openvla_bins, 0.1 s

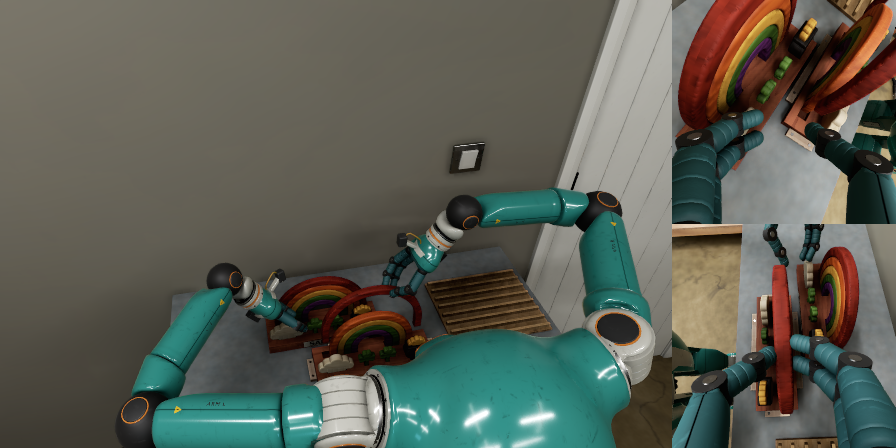R 128 141 1099, -57 70 43, -20 -62 76, 11, tips 0 -14 145, 12 13 147, -12 13 146. L -96 231 1154, 55 49 67, 62 29 -73, 40, tips 0 29 146, 12 -28 147, -12 -28 147. Base. Camera 1016, -1 -78 -63

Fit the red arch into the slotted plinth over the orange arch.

128 128 128 128 128 128 0 128 128 128 128 128 128 128 128 128 128 128 128 128 128 128 81 128 128 128 128 128 128 128 128 128 128 128 128
